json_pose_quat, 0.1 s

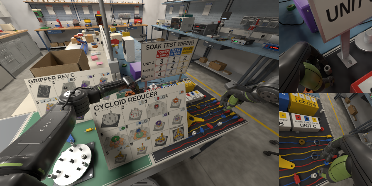R 422 -440 1030, -1 -1 -100, 93 -37 -1, 19, tips 15 30 124, 23 63 125, 6 63 125, -10 41 66, -22 39 60. L 700 3 895, 7 -37 -92, -98 -17 -1, 17, tips 15 -24 124, 15 -69 126, 6 -43 74, -10 -40 66, -21 -39 60. Base. Head 0 41. Camera 107 -3 1401, 75 0 -66, 0 -100 0
{"right": {"position": [0.422, -0.440, 1.030], "rotation": [0.001, 0.829, 0.559, -0.005], "gripper": 0.019, "thumb": [0.015, 0.030, 0.124], "index": [0.023, 0.063, 0.125], "middle": [0.006, 0.063, 0.125], "ring": [-0.010, 0.041, 0.066], "little": [-0.022, 0.039, 0.060]}, "left": {"position": [0.700, 0.003, 0.895], "rotation": [0.122, 0.751, -0.631, 0.151], "gripper": 0.017, "thumb": [0.015, -0.024, 0.124], "index": [0.015, -0.069, 0.126], "middle": [0.006, -0.043, 0.074], "ring": [-0.010, -0.040, 0.066], "little": [-0.021, -0.039, 0.060]}, "base": [0.000, 0.000, 0.000], "head": [0.001, 0.721]}

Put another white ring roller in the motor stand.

{"right": {"gripper": 0.018, "thumb": [0.015, 0.029, 0.125], "index": [0.023, 0.064, 0.126], "middle": [0.006, 0.064, 0.126], "ring": [-0.010, 0.041, 0.065], "little": [-0.021, 0.039, 0.059]}, "left": {"position": [0.699, 0.003, 0.893], "gripper": 0.016, "little": [-0.022, -0.039, 0.060]}, "head": [0.003, 0.720]}
